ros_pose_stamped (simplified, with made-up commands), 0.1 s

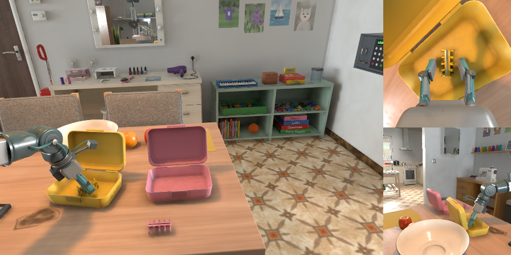R 659 -340 33, 34 -19 -92, -74 -66 -13, 51. Base. Camera -34 -670 524, 91 -4 -40, -6 -100 -4
pose: {position: {x: 0.6592, y: -0.3405, z: 0.0326}, orientation: {x: 0.890, y: -0.411, z: 0.198, w: 0.016}}
gripper: {position: 0.0505}
base: {forward: 0.0000, left: 0.0000, turn_left: 0.000}

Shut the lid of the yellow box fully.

pose: {position: {x: 0.6592, y: -0.3419, z: 0.0476}, orientation: {x: 0.890, y: -0.410, z: 0.198, w: 0.016}}
base: {forward: 0.0000, left: -0.0001, turn_left: 0.000}
